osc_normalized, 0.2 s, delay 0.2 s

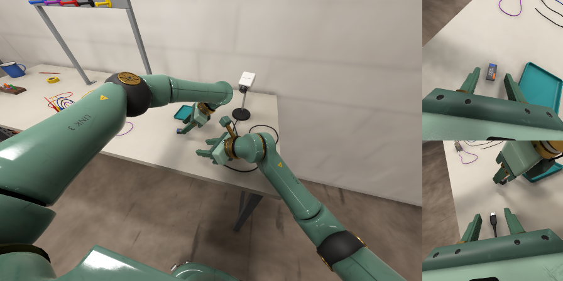R 504 135 861, 25 80 -55, 95 -30 1, 50. L 597 252 857, -19 67 -72, 96 28 0, 54. Camera 192 21 1260, 65 18 -74, 27 -96 0

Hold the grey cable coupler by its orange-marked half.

[-0.009, 0.000, -0.026, 0.014, 0.004, 0.000, 0.09, -0.005, 0.006, -0.026, 0.000, 0.001, -0.014, 0.02]
